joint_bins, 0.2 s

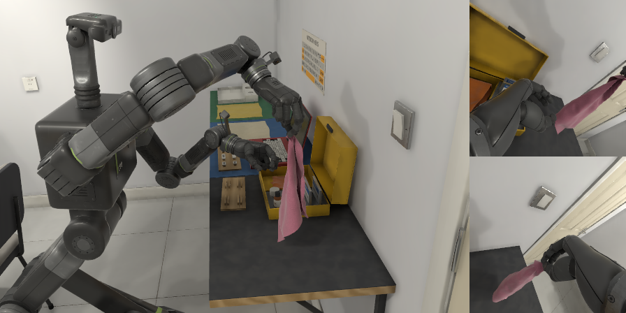R joints 132 15 -106 85 -100 102 -78, 548 -108 358, 13 -12 -98, 72 -67 18, 0, tips 17 49 121, 24 55 124, 6 54 124, -10 43 56, -22 42 51. L joints 20 20 -16 126 36 -55 76, 490 52 184, 25 -93 -28, -97 -26 0, 23, tips 15 -28 124, 24 -66 125, 6 -67 125, -10 -40 66, -22 -39 60. Torso joints 253. Base. Camera 460 -1028 713, -5 91 -41, 100 3 -5

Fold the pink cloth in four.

140 124 122 117 138 125 117 0 128 128 128 128 128 128 128 128 128 128 128 128 128 128 128 120 115 123 118 126 153 123 49 128 128 128 128 129 128 128 128 128 128 128 128 127 128 128 128 128 128 128
